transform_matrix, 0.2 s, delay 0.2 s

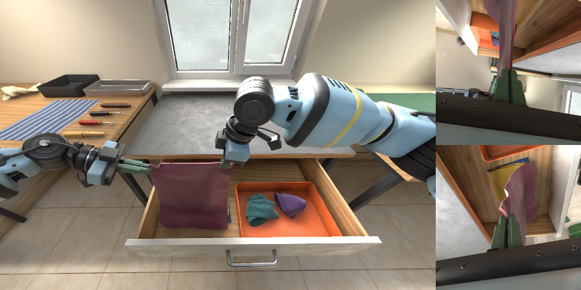R 512 -19 285, 10 23 -97, -99 0 -10, 3. L 506 208 266, 13 -86 -49, 99 12 6, 3. Base. Head 0 43. Camera 241 0 611, 73 0 -68, 0 -100 0
right matrix: 0.018 -0.995 0.098 0.512 -0.973 0.005 0.230 -0.019 -0.229 -0.100 -0.968 0.285; gripper: 0.003
left matrix: -0.010 0.991 0.131 0.506 0.489 0.119 -0.864 0.208 -0.872 0.056 -0.486 0.266; gripper: 0.003
base: 0.000 0.000 0.000
head: -0.001 0.750

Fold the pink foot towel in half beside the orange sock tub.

right matrix: 0.017 -0.995 0.099 0.532 -0.976 0.005 0.216 -0.020 -0.215 -0.100 -0.971 0.266; gripper: 0.000
left matrix: -0.013 0.986 0.168 0.525 0.528 0.149 -0.836 0.208 -0.849 0.078 -0.522 0.247; gripper: 0.000
